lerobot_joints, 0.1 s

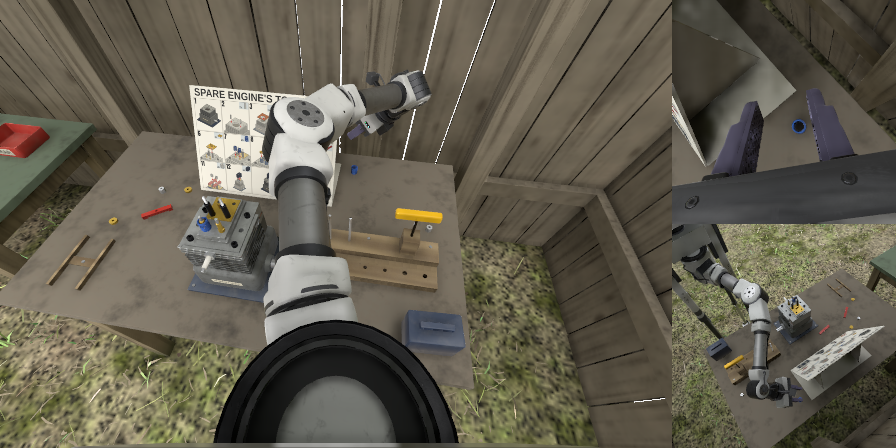R joints -14 96 110 63 115 83 76, 955 -60 167, 40 50 -77, 78 -63 0, 37. Torso joints 661. Base. Head 0 54. Camera 243 0 693, 59 0 -81, 0 -100 0
{"j1.pos": -14.3, "j2.pos": 96.4, "j3.pos": 109.8, "j4.pos": 63.0, "j5.pos": 114.6, "j6.pos": 83.3, "j7.pos": 75.6, "grip.pos": 33, "t1.pos": 661.4, "forward.pos": 0.0, "left.pos": 0.0, "turn_left.pos": 0.0, "pan.pos": 0.0, "tilt.pos": 54.1}

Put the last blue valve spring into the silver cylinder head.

{"j1.pos": -13.4, "j2.pos": 91.2, "j3.pos": 110.9, "j4.pos": 60.7, "j5.pos": 118.3, "j6.pos": 80.5, "j7.pos": 73.9, "grip.pos": 33, "t1.pos": 662.5, "forward.pos": 0.0, "left.pos": 0.2, "turn_left.pos": 0.0, "pan.pos": 0.0, "tilt.pos": 54.1}
